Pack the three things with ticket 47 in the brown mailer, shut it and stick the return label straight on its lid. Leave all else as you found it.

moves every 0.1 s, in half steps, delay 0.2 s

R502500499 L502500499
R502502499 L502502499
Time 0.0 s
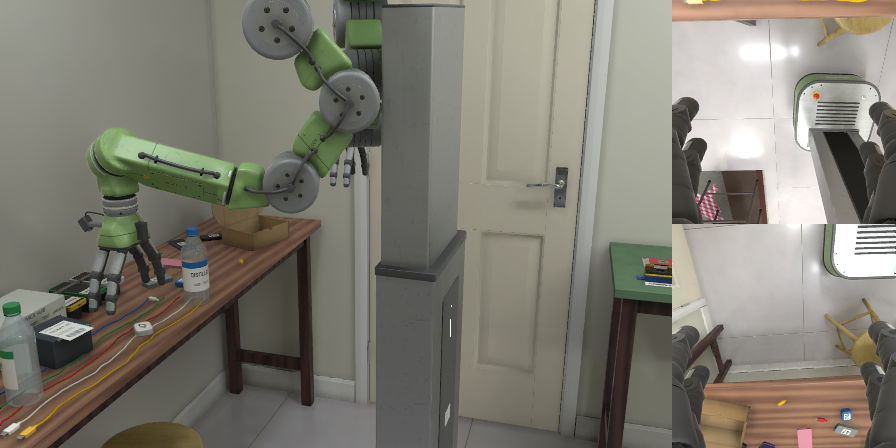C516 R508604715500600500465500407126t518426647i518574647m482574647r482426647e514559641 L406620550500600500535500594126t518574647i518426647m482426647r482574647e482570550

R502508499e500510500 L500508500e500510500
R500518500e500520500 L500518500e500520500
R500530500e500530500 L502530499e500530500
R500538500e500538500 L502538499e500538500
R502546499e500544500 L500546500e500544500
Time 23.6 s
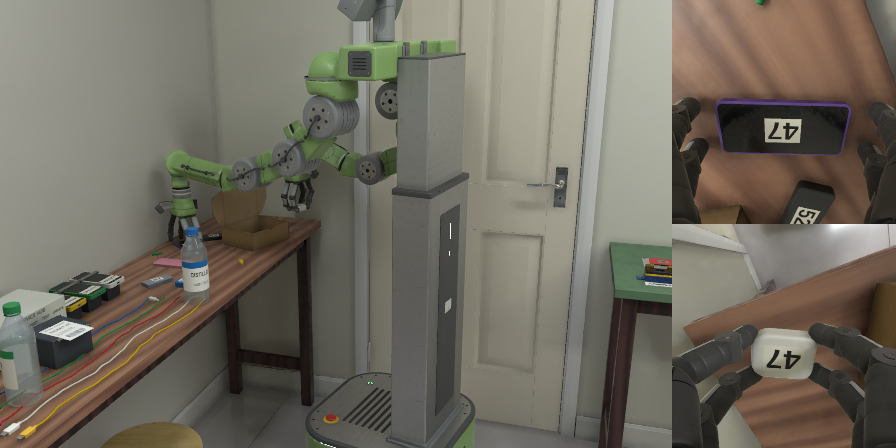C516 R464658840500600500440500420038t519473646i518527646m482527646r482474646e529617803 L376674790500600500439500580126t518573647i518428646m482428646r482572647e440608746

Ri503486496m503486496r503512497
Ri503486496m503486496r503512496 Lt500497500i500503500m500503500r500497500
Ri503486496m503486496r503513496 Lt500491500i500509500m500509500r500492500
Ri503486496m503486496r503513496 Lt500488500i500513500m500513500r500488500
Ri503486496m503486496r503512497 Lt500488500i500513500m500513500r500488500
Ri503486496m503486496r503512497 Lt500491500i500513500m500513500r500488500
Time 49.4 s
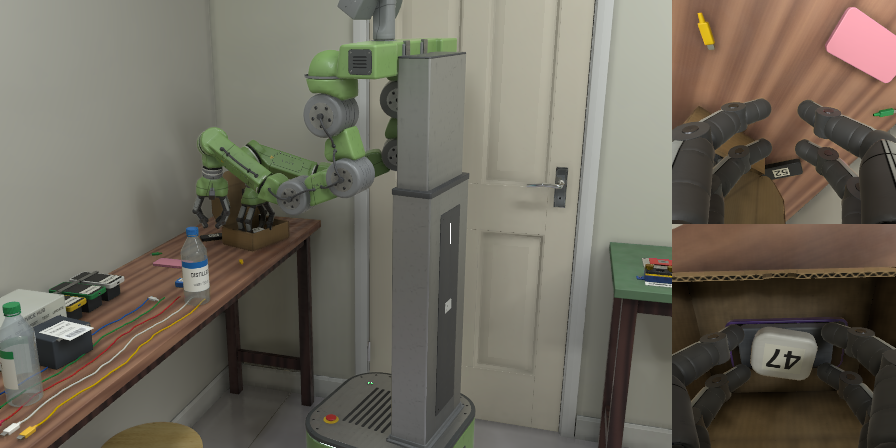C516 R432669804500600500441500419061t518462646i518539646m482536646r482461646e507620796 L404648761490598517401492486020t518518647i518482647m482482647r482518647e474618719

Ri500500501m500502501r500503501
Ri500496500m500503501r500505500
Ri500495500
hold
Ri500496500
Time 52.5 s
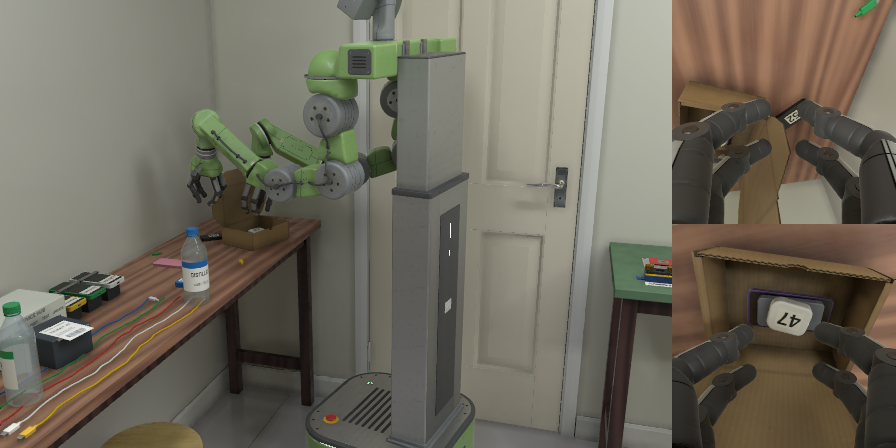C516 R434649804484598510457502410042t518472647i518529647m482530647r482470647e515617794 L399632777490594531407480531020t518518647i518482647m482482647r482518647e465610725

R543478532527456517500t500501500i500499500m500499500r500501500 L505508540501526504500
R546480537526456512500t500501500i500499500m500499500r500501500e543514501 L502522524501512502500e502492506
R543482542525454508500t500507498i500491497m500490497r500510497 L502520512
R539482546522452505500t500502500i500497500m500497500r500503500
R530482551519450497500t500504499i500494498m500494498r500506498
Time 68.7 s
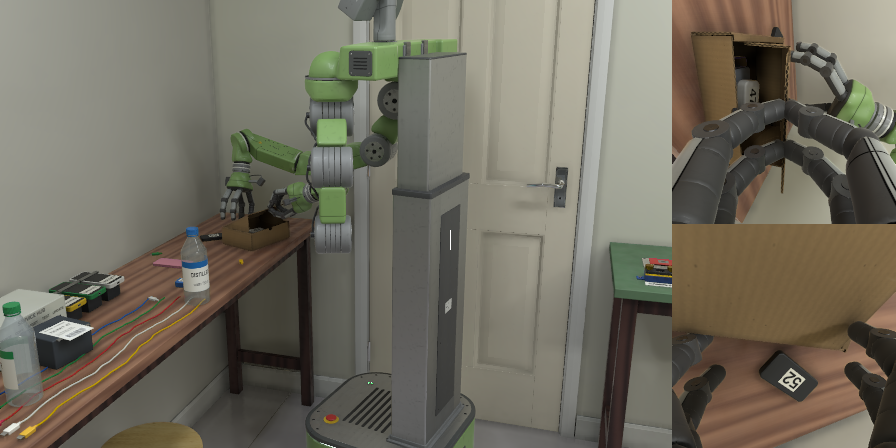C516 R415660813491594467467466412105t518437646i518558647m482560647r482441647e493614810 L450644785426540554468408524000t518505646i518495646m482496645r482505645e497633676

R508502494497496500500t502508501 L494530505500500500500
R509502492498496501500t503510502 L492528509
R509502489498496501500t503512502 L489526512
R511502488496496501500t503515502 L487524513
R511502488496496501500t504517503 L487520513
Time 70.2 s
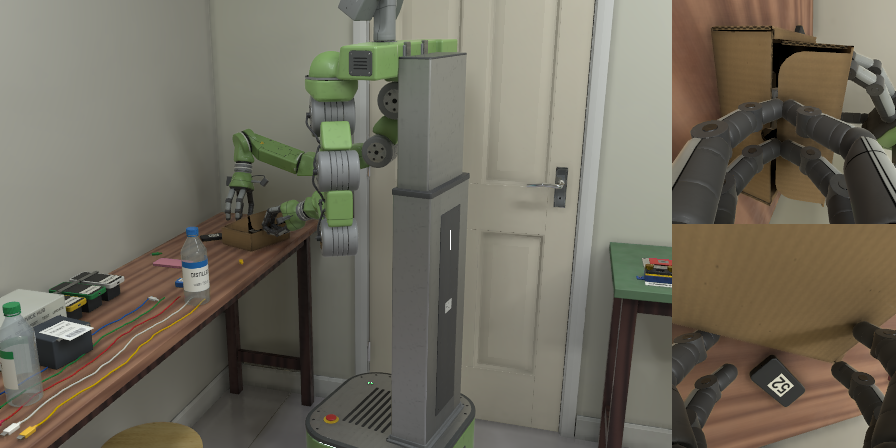C516 R417660812491594466481465408102t518443647i518561646m482547648r482452648e494615809 L444659790426541554467409524000t518504646i518493647m482492647r482503646e501636679

R506512500t501500500i500495501m500506499r500493499 L495498504500502500500t500488494i500520490m500520490r500485492
R504516502503498500500t500497500i500499501m500508499r500492499 L492500506500504500500t500487494i500522489m500521489r500483491
R506520500t500495500i500501501m500509499r500491499 Lt500487493i500523488m500523488r500482490
R504522499503498500500t500495500r500493499 L498498504501502502500t500488494i500522489m500521489r500483491
R502522496504496502500 Lt500487493i500524487m500522488r500482490
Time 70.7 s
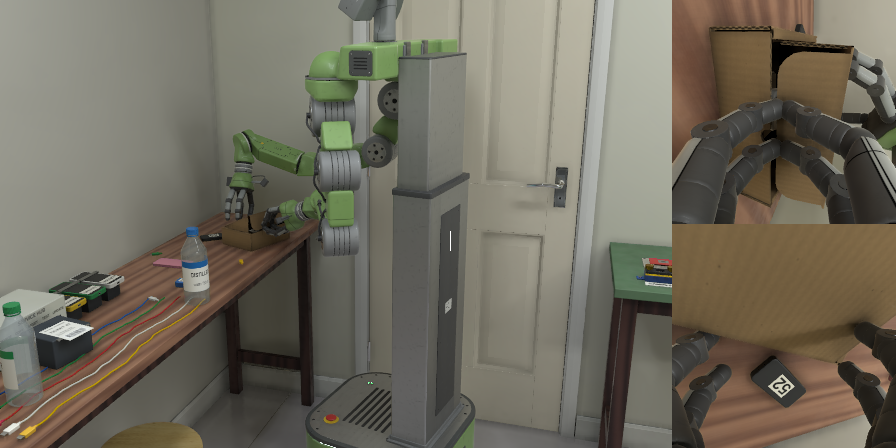C516 R417661812491593465482464408105t518442647i518563646m482555647r482445647e494615810 L444659790427541555467409525000t518503646i518493647m482493647r482503645e501636680

R502518496504494502500 Li500525486m500524487r500481489
R503516495504494502500i500495502r500499500 L500496500t500486492i500526485m500525486r500480488
R505516493504494502500i500494502m500501500 L502496499t500485492i500527484m500526485r500478487
R504518492504494502500i500493503 L503494497i500529483m500527484
R504516492505492503500i500492503 L505494496t500487493i500525486m500523487r500481489
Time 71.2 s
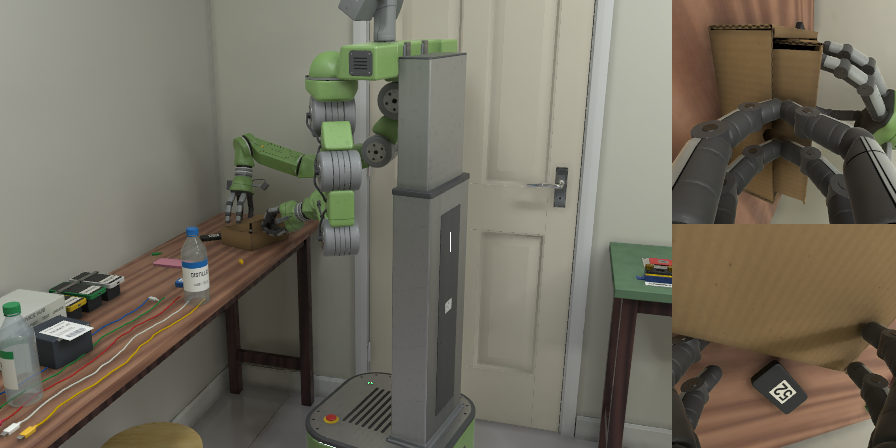C516 R417664812491593465485464408115t518437647i518567645m482562647r482438646e494616810 L444660790427541555468409525000t518502645i518493647m482493647r482503645e501636679

R504516492505490503500i500491503 L510492494t500494497i500515493m500513493r500491495
R502516493505490503500 L517490489t500500499i500506497m500505497r500499499
R502514496505492503500i500491502 L523486484m500504498r500499499
R502514496504492502500 L524484482i500505498m500504498
R502514496504492502500 L520486486r500498499
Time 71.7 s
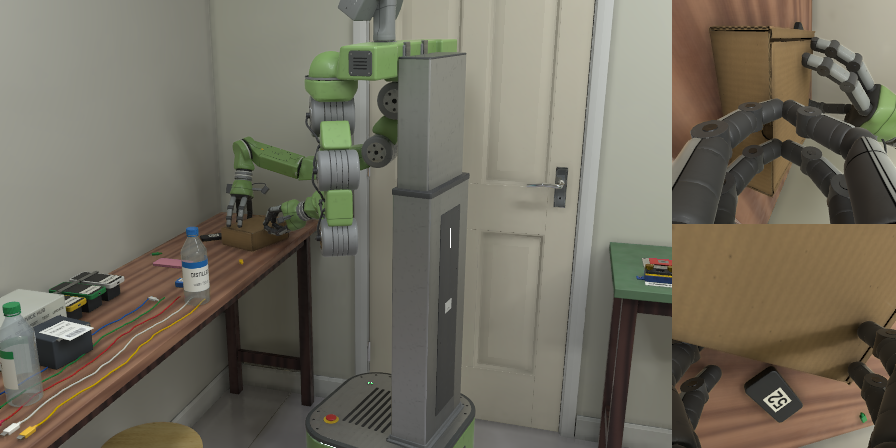C516 R417666811491593465492464407112t518437647i518565647m482563647r482437646e495617809 L446658789427540556468408525000t518505646i518493647m482493647r482504645e500635677

R505516496i500491501 L512490490t500498499i500504498
L508494494
Ri500490502
Ri500489502m500499500
Lt500498498
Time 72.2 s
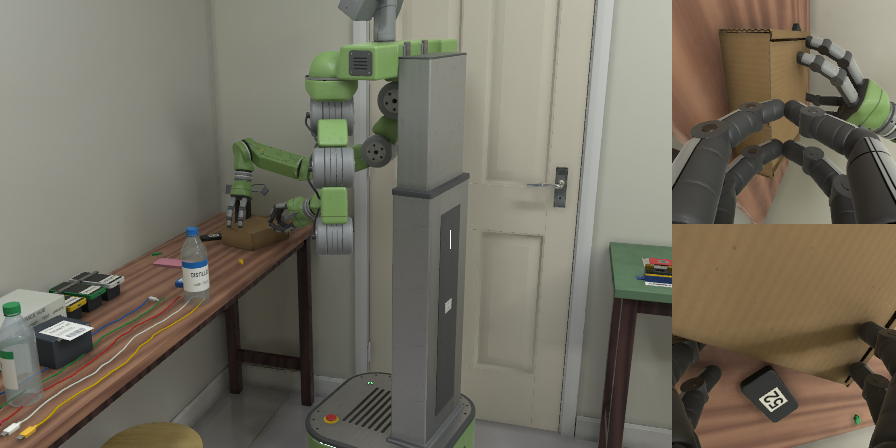C516 R416667810491593464496464407113t518437647i518565646m482564646r482437646e495617809 L450655785427540556468408525000t518506646i518494647m482493647r482506646e498633673

Ri500488503
hold
R506514498506496500500i500488503 L500498500t500498499m500504498
Ri500487503 L489496496494498500500t500502500i500499499m500499499r500502500
R504512499m500498501 L475492492487492497500t500510501i500490501m500491500r500511501
R504504499i500486503 L453484484478486495500t500515501i500484501m500485500r500516501
R504494499i500485503 L431478477469484494500
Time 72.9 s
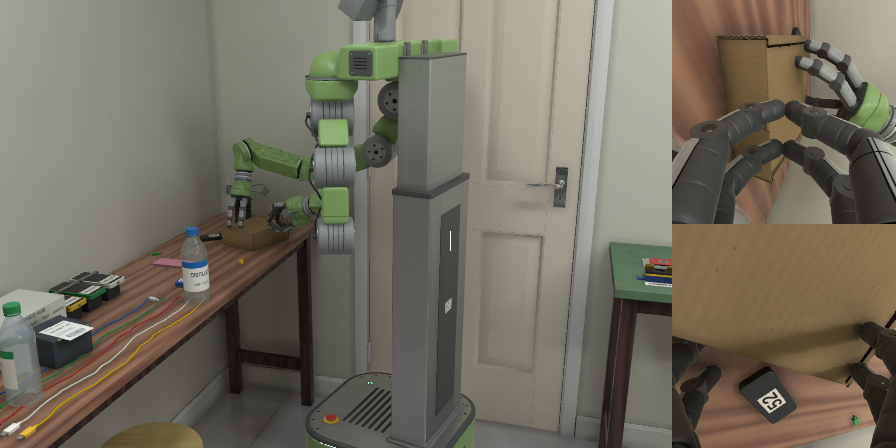C516 R416667810491593464497463407113t518437647i518565646m482564646r482437646e495617809 L448655784427542553467409527000t518508645i518493646m482492646r482507646e499633674

R503486500m500498501 L417474470461484488500m500492500r500508500
R501476502 L412472467459486482500t500502500i500497500
R497456503m500501500 L410468464459490477500
R490438501507498502500t500502500i500498499m500498500r500503500 L408466462463498471500t500499500i500501499r500499500
R483434489521494506500t500508500i500498498m500493499r500509500 L410462461467506467500m500501500r500499500
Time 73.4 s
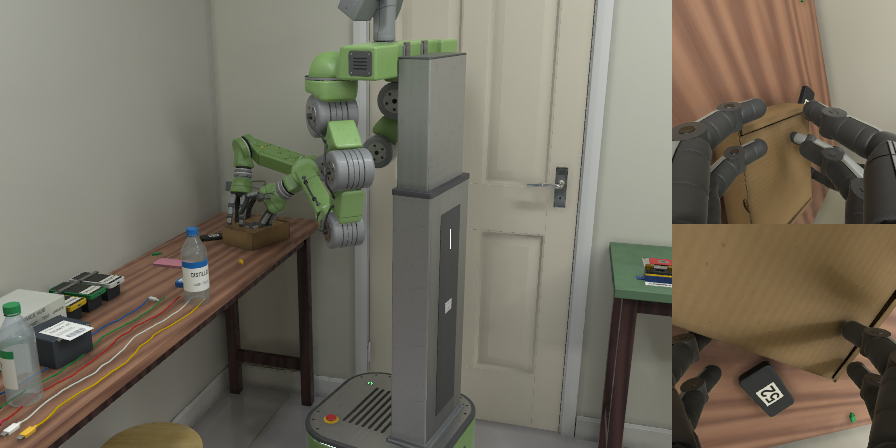C516 R416661811491594466498466406099t518437647i518551649m482562647r482437646e494615809 L425648775429566524451429551028t518522646i518478647m482479646r482522646e503633696

R480436473535490510500t500512499i500494498m500489499r500512500 L410458458475514467500
R477444460543486511500t500512500i500491499m500489500r500512500 L415454454483524470500
R474452454548484514500t500509500i500489500m500488500r500512500 L416450450491532474500t500499500i500501500m500501500r500499500
R473458452550484516500t500506500i500488500m500487500r500512500 L421450446498536478500
R475462451548486514500t500505500i500488500m500488500r500512500 L427448441504540486500
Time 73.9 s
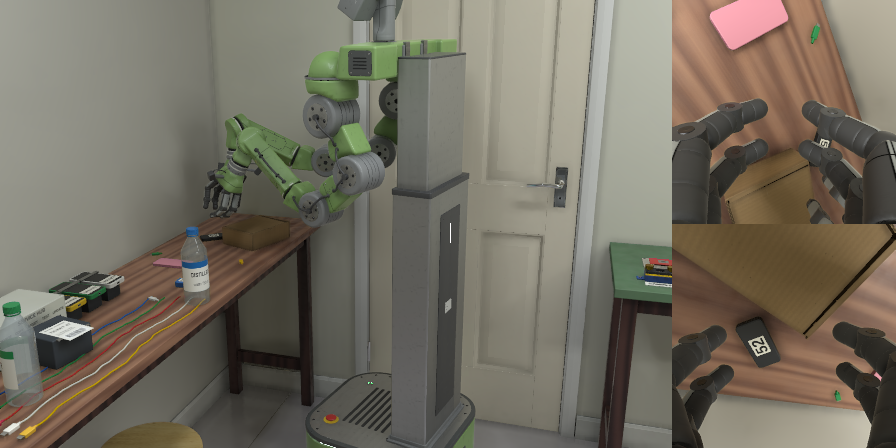C516 R410647805485599491508492401079t518449647i518544647m482551647r482450646e492610802 L403639765453586517444456570025t518521646i518479646m482479646r482521646e489625714

R476466452548486514500t500506500i500488500m500488500r500512500e502488441 L436448433510542497500e458478496
R478470455548486514500t500508500i500488500m500488500r500512500 L444450427514544504500
R483476464539488512500t500509500i500488500m500488500r500512500 L456456425512542508500
R489484478525490508500t500512500i500495500m500488500r500512500 L468462430512536514500
R495490491512494505500t500512500i500495500m500488500r500512500 L483474449509526514500
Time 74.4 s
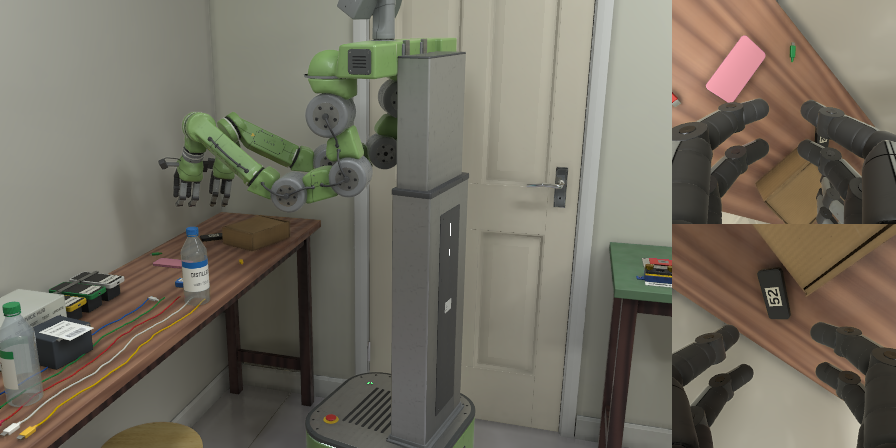C516 R403637794471590532519538410052t518459647i518527647m482533647r482467646e493608786 L385626748470587539472453584024t518520646i518480646m482480646r482520646e469614713

R502496499t500512500i500496500m500495500r500505500 L494484468505516509500
Rt500512500m500495500r500505500 L498490486502508506500
Rt500503499i500493498m500494498r500505498
Rt500509497i500484495m500482495r500518495
Rt500503500i500501500m500499500r500501500 L503500500
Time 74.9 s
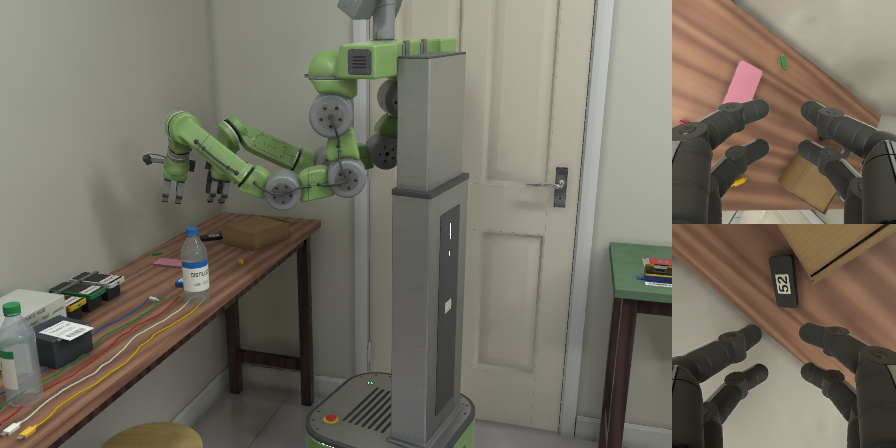C516 R401636792467586538521546414026t518478647i518519647m482521647r482479646e493608782 L381621738471582549491446584024t518520646i518480646m482480646r482520646e465611707

Rt500508499i500493498m500493498r500507498
Rt500499502i500508503m500508503r500492503
R504498502
R504498505i500507502
Rt500499500
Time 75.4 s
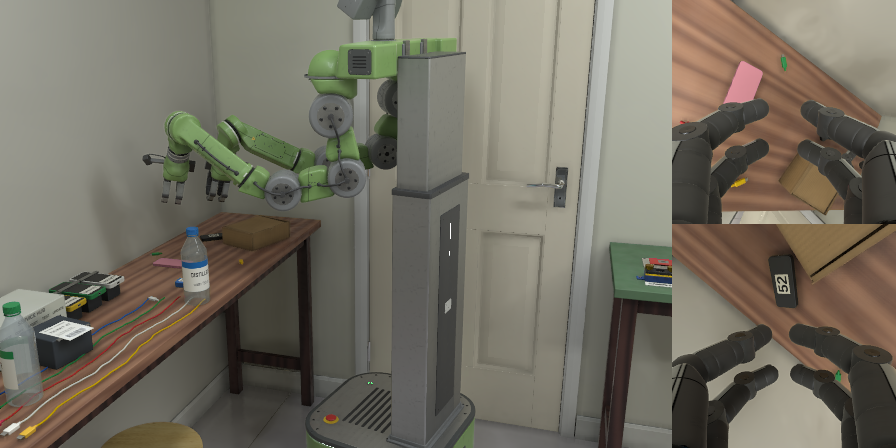C516 R402636792467586538521546414018t518482646i518515646m482516646r482484646e493608782 L381621738470582549491446584024t518520646i518480646m482480646r482520646e465611707

Rm500501500
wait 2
B500501500
B499505502
B498511505
B496518508
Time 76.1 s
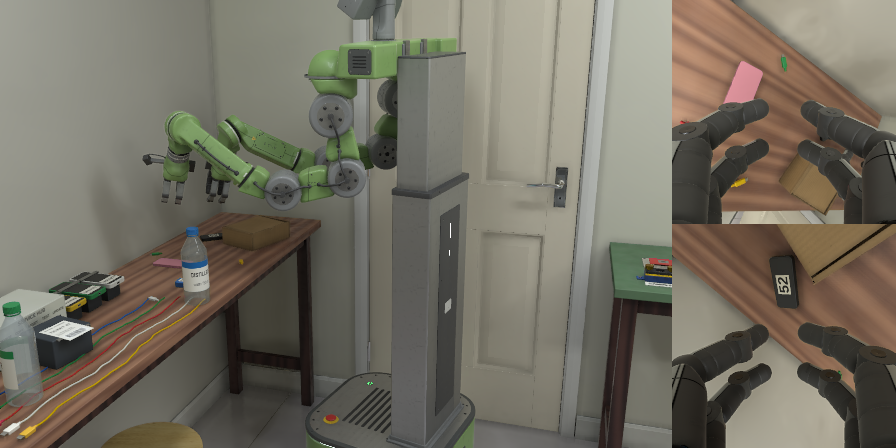C516 R402636792467586538521546414022t518481646i518519647m482519647r482481647e493608782 L381621738470582549491446584024t518520646i518480646m482480646r482520646e465611707

B495524510
B494529512
B493534514
R502500499 B491538516
B490542518
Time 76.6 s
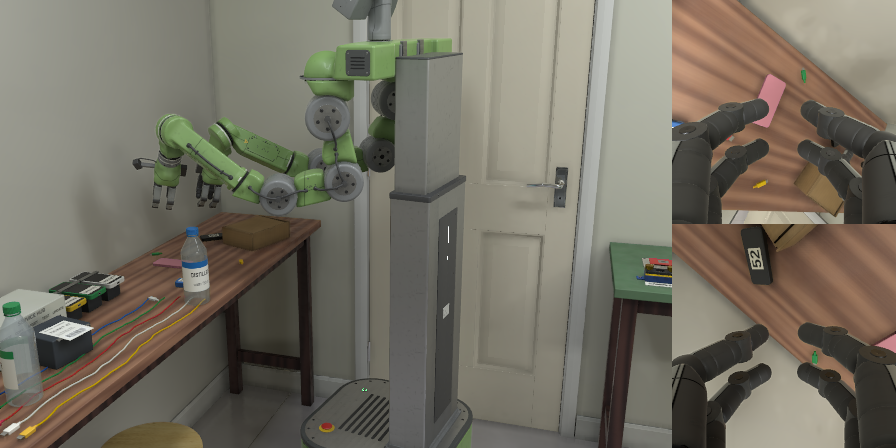C516 R395636773465586537525546415022t518481646i518519647m482519647r482481647e487608766 L377621717468582548487446583024t518520646i518480646m482480646r482520646e462611690

B489547520
B488551521
B488554523
B487557524
B486559525
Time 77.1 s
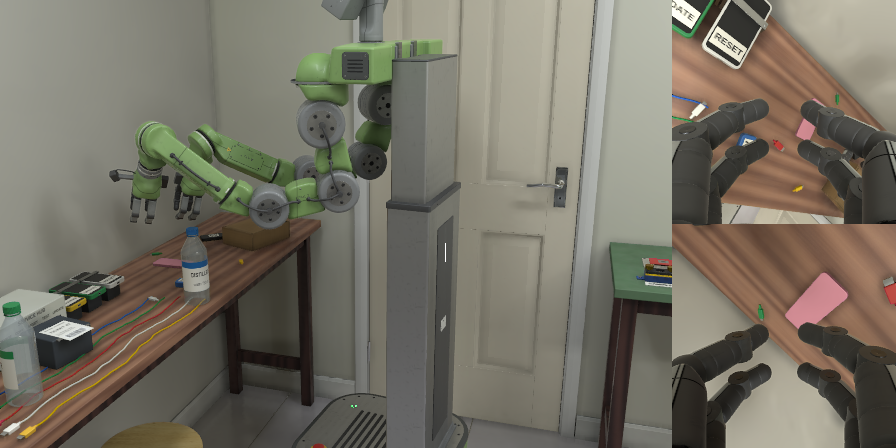C516 R387636740463586534530546417022t518481646i518519647m482519647r482481647e480608743 L372621683465582545482446582024t518520646i518480646m482480646r482520646e459611665

B486561525
B486562526
B485562527
B485562527
B486562526
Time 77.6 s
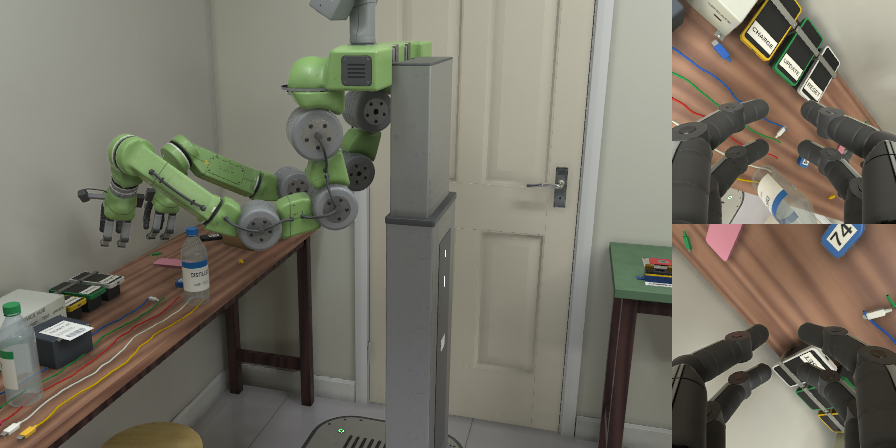C516 R378636692460586531538546420022t518481646i518519647m482519647r482481647e471608705 L369621635461582542474446580024t518520646i518480646m482480646r482520646e457611626

B486561525
B486559525
B487557525
B488554523
B489551521
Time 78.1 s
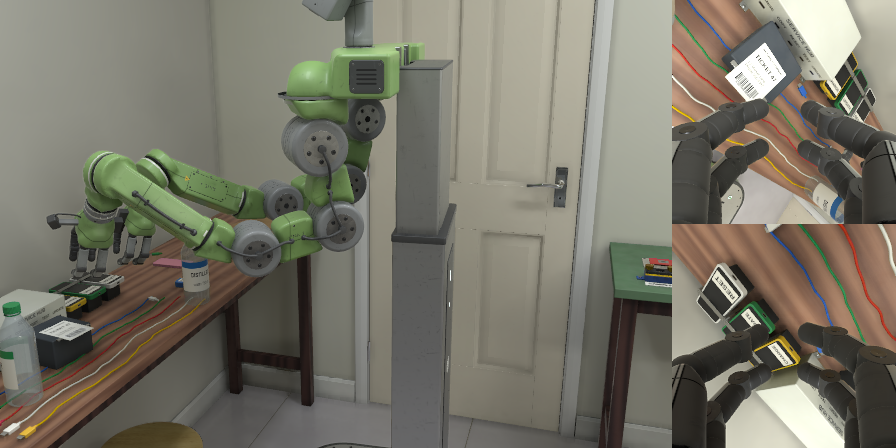C516 R374636644457586527546546424022t518481646i518519647m482519647r482481647e465608665 L371621585457582538466446577024t518520646i518480646m482480646r482520646e460611585

B489547520
B490543519
B491539516
B493534514
B494529512
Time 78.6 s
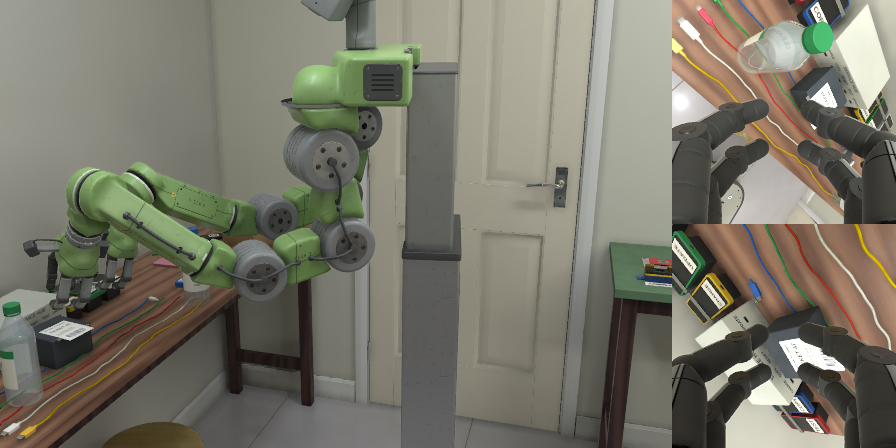C516 R375636605455586523552546428022t518481646i518519647m482519647r482481647e464608633 L376621547454582535460446574024t518520646i518480646m482480646r482520646e465611553

B495523510
B496518507
B497512505
B499506503
hold
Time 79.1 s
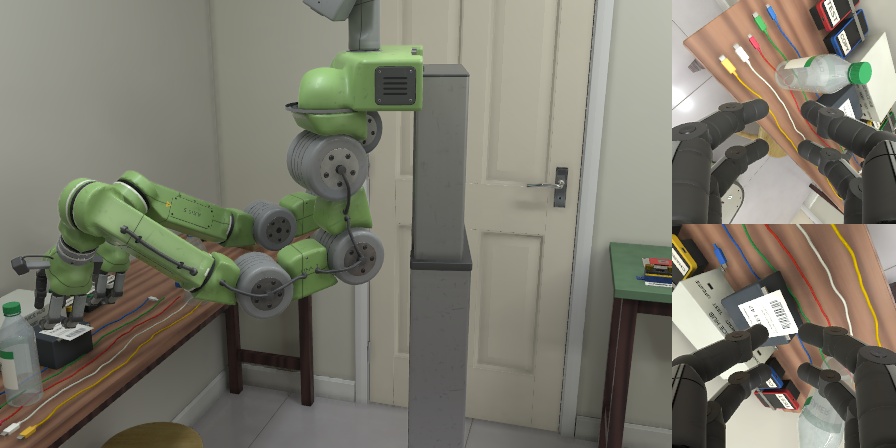C516 R376636585454586522554546430022t518481646i518519647m482519647r482481647e464608614 L380621527453582533457446573024t518520646i518480646m482480646r482520646e469611534

hold
hold
hold
hold
R503506500507498505500
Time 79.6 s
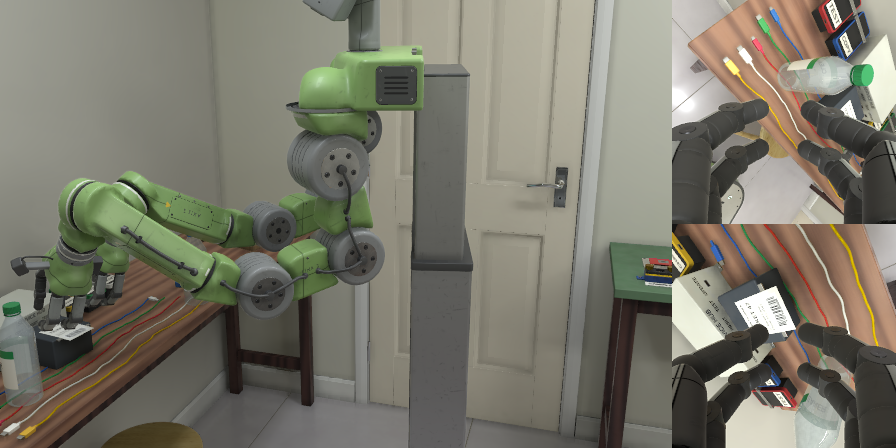C516 R376636585454586521555546430022t518481646i518519647m482519647r482481647e464608614 L380621527453582532457446573024t518520646i518480646m482480646r482520646e469611533

R502516506513494513500 L501498504
R502530509522490520500 L498500520497502500500
R501540510530488527500 L497502539495506497500
R502544509533488530500 L493506566491512492500
R502544509534488531500 L485510588487516490500
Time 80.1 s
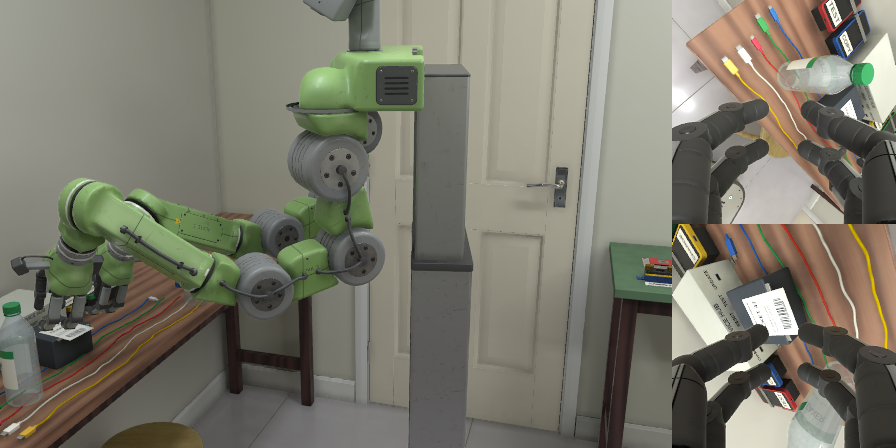C516 R375642586442575531551564443022t518481646i518519647m482519647r482481647e470616614 L379621531454583532458448574024t518520646i518480646m482480646r482520646e468611535

R501546510535486533500 L481512602484520487500
R501546510534486531500 L482514609483520486500
R501544510534486531500 L483512611483522486500
R501542510533486530500 L483512611481522487500
R502534506525488523500 L485510609481522487500
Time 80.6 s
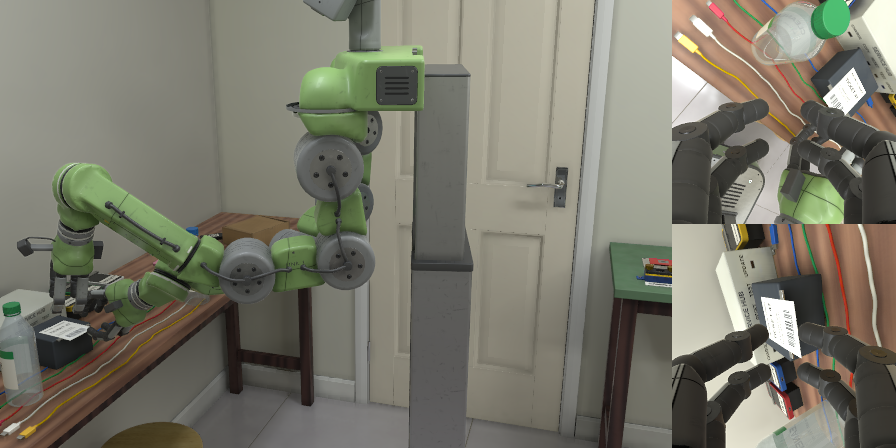C516 R375652589422546541536588470022t518481646i518519647m482519647r482481647e478625616 L375625554469591526466463586024t518520646i518480646m482480646r482520646e462608542

R502524506516492516500 L487508610484522487500
R501512504509496508500 L489506611484522487500
L492506611484522487500
L496504610484520487500
L499500611484520487500
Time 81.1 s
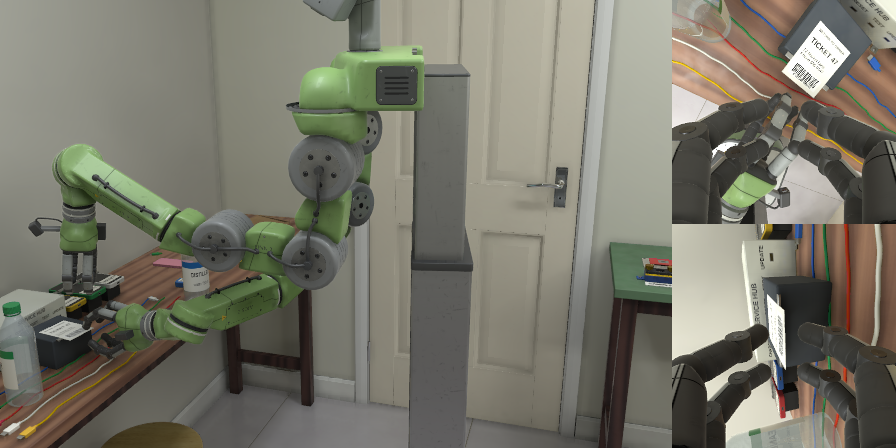C516 R374658590413526541523597489022t518481646i518519647m482519647r482481647e483631618 L371628584486598515482483597024t518520646i518480646m482480646r482520646e450598557

L502498608485518489500
L504498598488516492500
R503498500 L506498576491512495500
L504496549495508497500
L502498522
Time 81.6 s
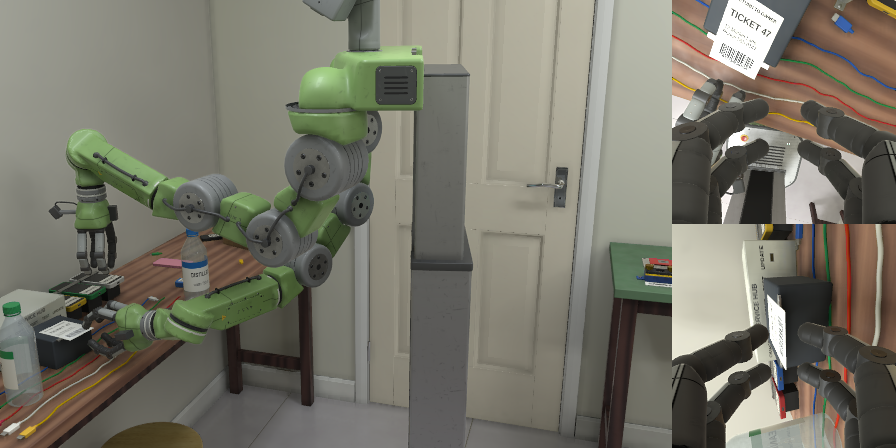C516 R374658590413526541524597489022t518481646i518519647m482519647r482481647e483631618 L372629612499600502498498600024t518520646i518480646m482480646r482520646e440585575

hold
hold
hold
hold
L503498500
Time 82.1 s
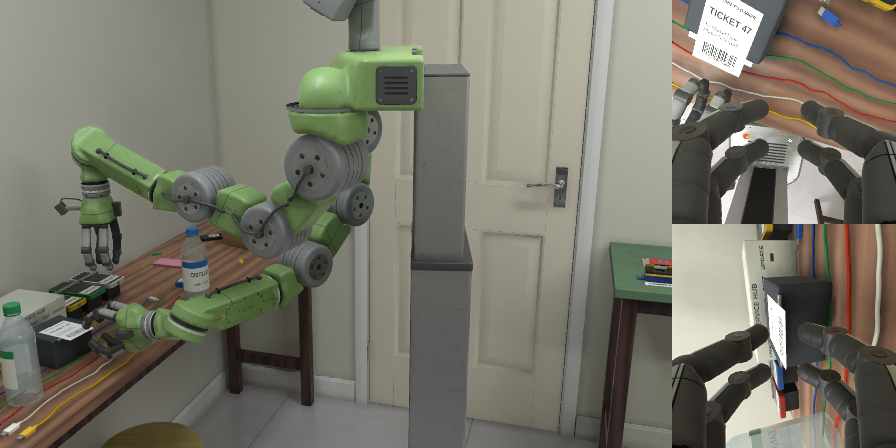C516 R374658590413526541524597489022t518481646i518519647m482519647r482481647e483631618 L372629616500600500500500600024t518520646i518480646m482480646r482520646e438582580

R495502504
R485510510
R476512515
R467510517
R467506517t500505500i500495500m500495500r500505500
R473500515
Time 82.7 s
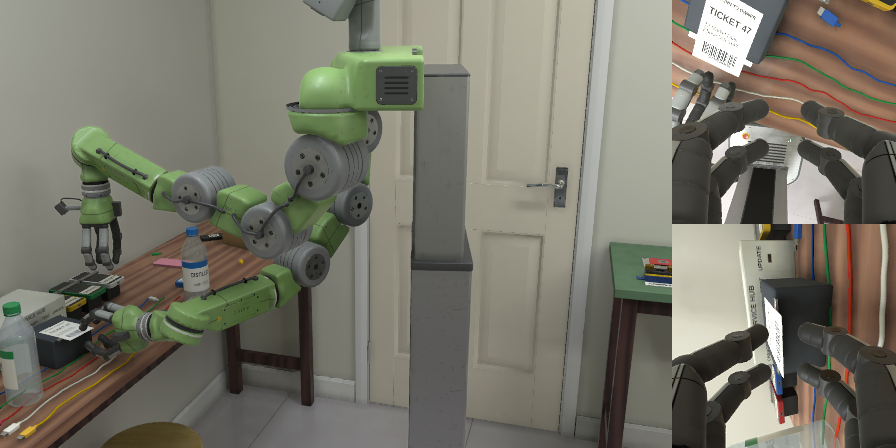C516 R371660592413526541524597489022t518481646i518519647m482519647r482481647e481631618 L372629617500600500500500600024t518520646i518480646m482480646r482520646e438582580

R485498510i500494500m500495500r500506500
Rt500505500i500494500m500495500r500506500
Rt500505500i500494500m500495500r500506500
Ri500494500m500495500r500506500
R502498499t500505500i500494500m500494500r500506500
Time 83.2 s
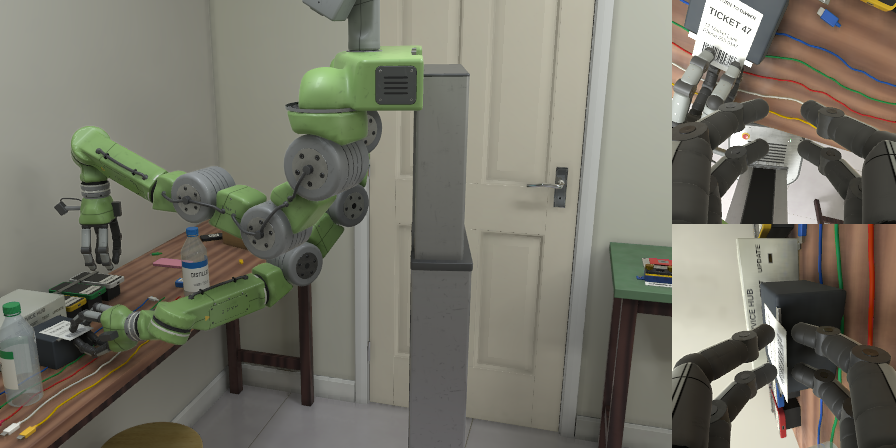C516 R365661595413526541524597489011t518486646i518513647m482513647r482487647e477630618 L372629617500600500500500600024t518520646i518480646m482480646r482520646e438582580

Rt500505500i500494500m500494500r500506500
Rr500501499
Rt500502499i500495497m500496498r500506497
Rt500506497i500489494m500490495r500512494
Rt500510494i500484491m500485491r500518491
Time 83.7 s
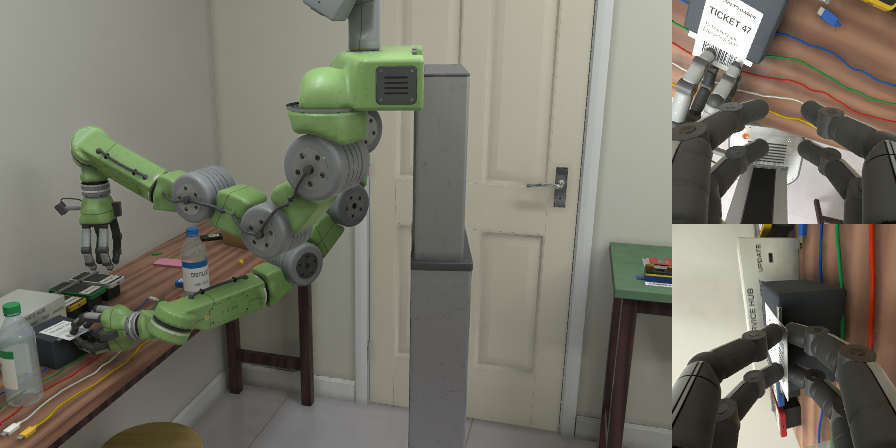C516 R365661595413526541524597489000t518493647i518507648m482507647r482492648e477630618 L372629617500600500500500600024t518520646i518480646m482480646r482520646e438582580

R503496500t500511494m500485492r500518491 L501496502
R504484499i500484492 L495488507500502503500
R509468498 L487478516500502506500
R514452498m500486493 L480460529499502508500
R524442504500498500500i500485492 L478444536499502511500
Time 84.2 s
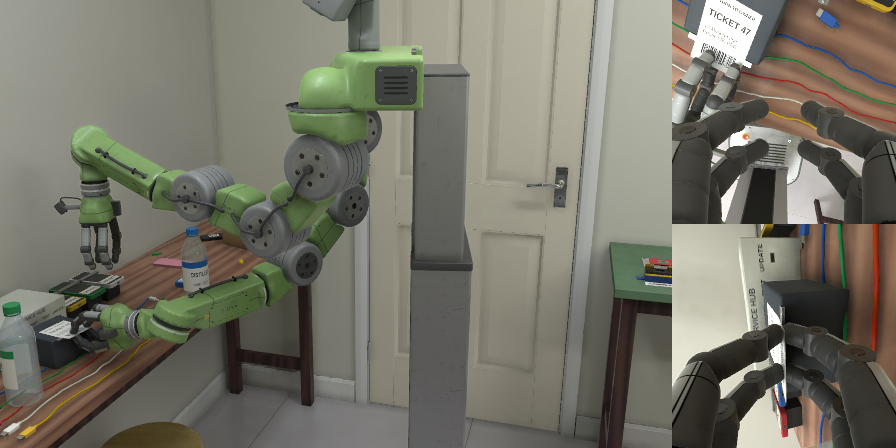C516 R364659595413526541524596489000t518493646i518505646m482505646r482494646e478630619 L370627618499600500501500600024t518520646i518480646m482480646r482520646e437580581

R542446519499492498500 L491434523
R561456535497486497500 L507432502501500502500
R575462549498482494500e542514538 L520426480502498496500e499462490
R582460557498478494500e539510538 L527430467501498492500e499464483
R578452562497472497500e547510544 L521446466501498492500e497464484
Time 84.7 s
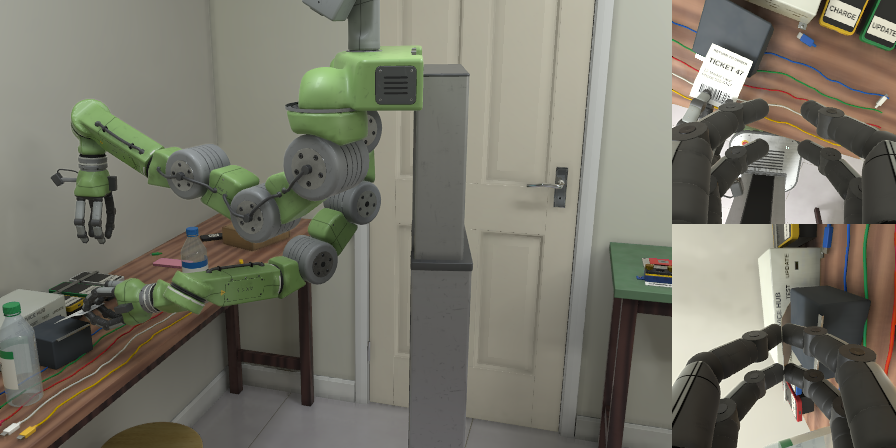C516 R375646599411529534527596489000t518493646i518505646m482505646r482494646e492633630 L368612622495600500501500600024t518520646i518480646m482480646r482520646e436569584

R568442566499470498500 L514466476499498493500
R548426564500470500500 L508482488
R526412556500476500500
R508408543500480500500
R496412532502484499500
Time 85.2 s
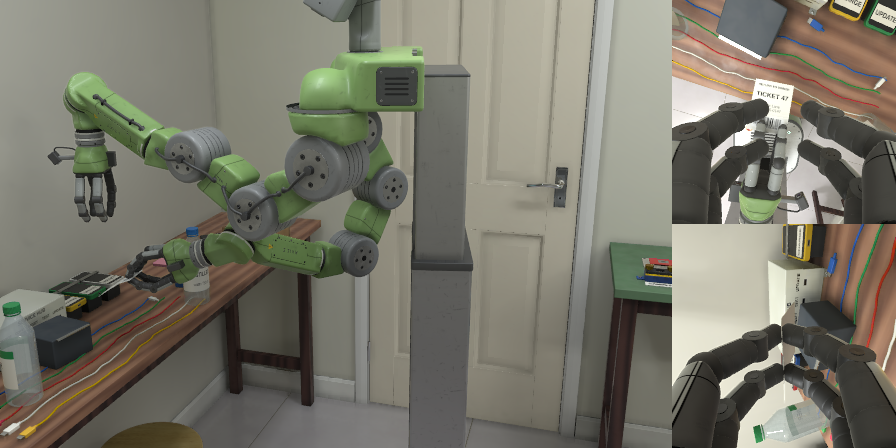C516 R392630615406534511533594496000t518493646i518505646m482505646r482494646e513634648 L372601617500600500500500600024t518520646i518480646m482480646r482520646e436563581

R492432522503490500500
R493456514501494502500
R498478507
R501492502
R502498499500500500500
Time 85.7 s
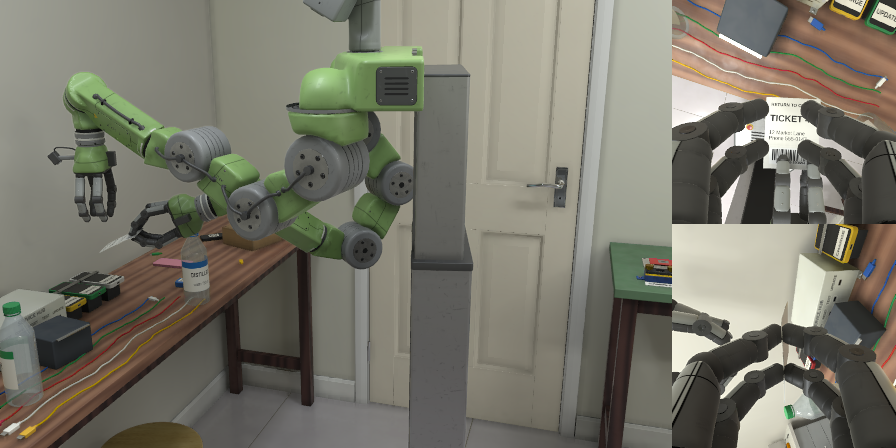C516 R391613622406534500534594500000t518493646i518505646m482505646r482494646e512630646 L372601617500600500500500600024t518520646i518480646m482480646r482520646e436563581

hold
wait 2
Ri500486493r500516492
R503500497 L503498497
R502500496 L502498496
hold
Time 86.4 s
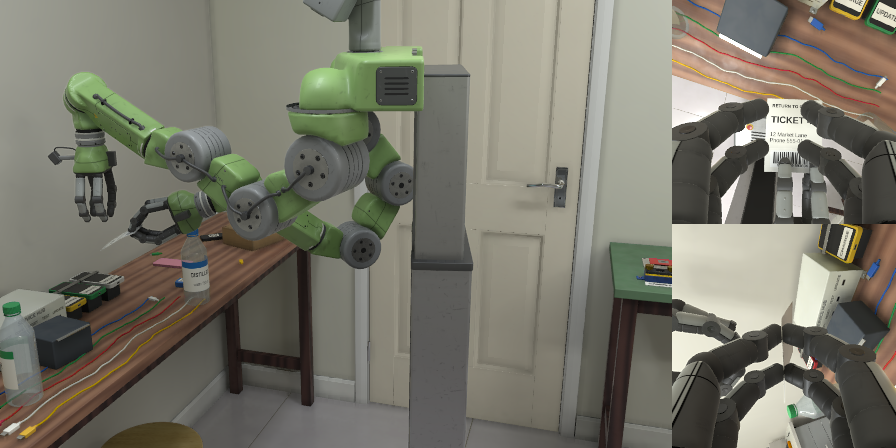C516 R391612622406534500534594500000t518493646i518505646m482505646r482494646e511630646 L372601617500600500500500600024t518520646i518480646m482480646r482520646e436563581

hold
hold
B498497498
B494489491
B487478481
L509496508 B479468471
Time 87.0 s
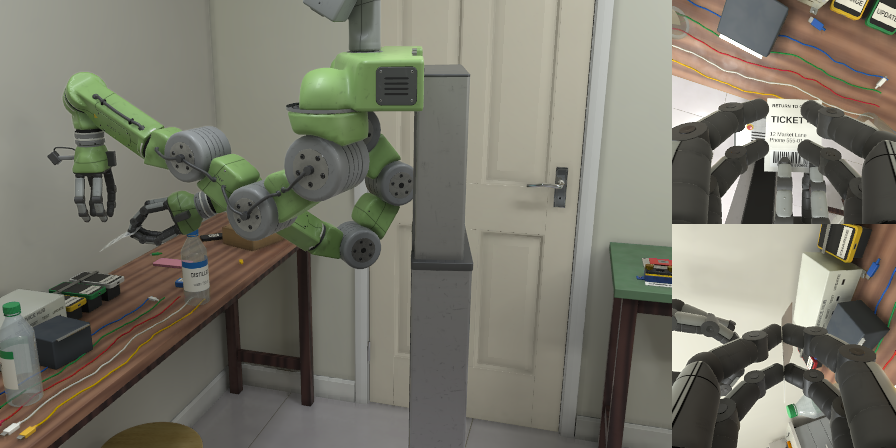C516 R391613623406534501534594500000t518493646i518505646m482505646r482494646e513630648 L372602617500600500500500600024t518520646i518480646m482480646r482520646e437563584

B473459463
B469453457
B467449454
B466449453
B467451455
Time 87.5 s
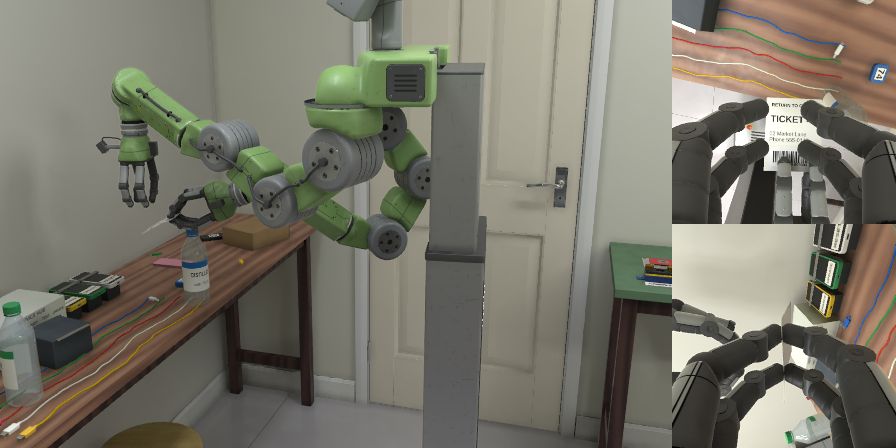C516 R409612654407534511534594496000t518493646i518505646m482505646r482494646e532630664 L390601651500600500511500599024t518520646i518480646m482480646r482520646e450563608

B470454458
B475461464
B480469472
R496500493 B487479482
L495500491502500499500 B494490491
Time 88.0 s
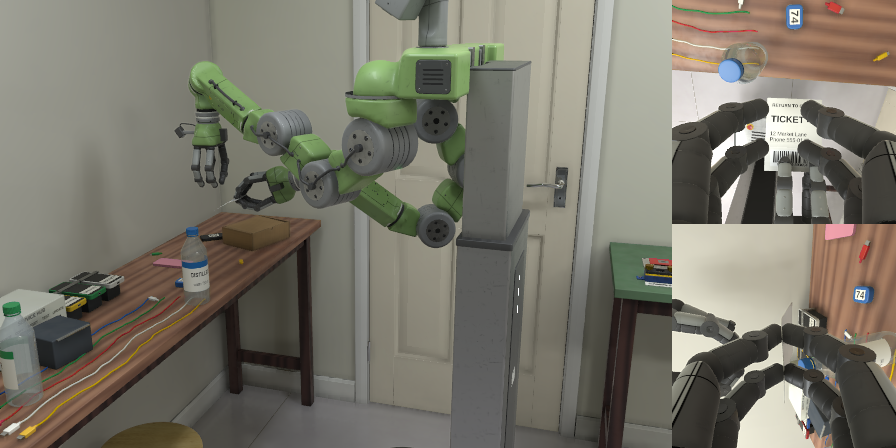C516 R444612698410534527532594490000t518493646i518505646m482505646r482494646e567630687 L424601698500600500528501596024t518520646i518480646m482480646r482520646e476563647

B502497496
B511496493
B521491487
B530485481
B537480475
